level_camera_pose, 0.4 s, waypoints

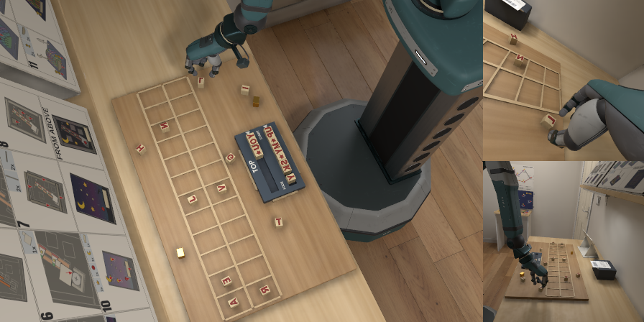R -74 1144 735, -1 100 -6, -100 0 8, 17, tips 15 24 124, 15 69 125, 6 43 74. Base. Camera 1206, 2 92 39, 100 -2 0
R481786434499600494400500508017t500500500i500500500m500500500 B500500500

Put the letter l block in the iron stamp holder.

R480790431499600494400500507017i500499500
